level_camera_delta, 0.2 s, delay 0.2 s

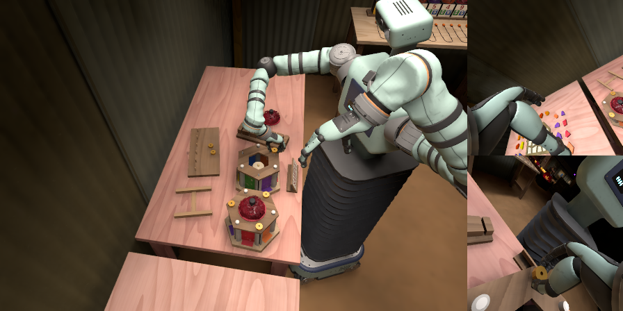R 146 955 855, -1 100 0, 100 1 -2, 20, tips 13 23 104, 20 55 105, 6 55 105. L 173 458 394, 0 100 0, 97 0 24, 81, tips 13 10 103, 18 -89 104, 3 -90 105. Base. Camera 1987, -3 76 66, 100 3 0

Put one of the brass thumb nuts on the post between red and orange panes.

R500502500499501499485t501511498i499494498m500496498 L500500500 B500500500
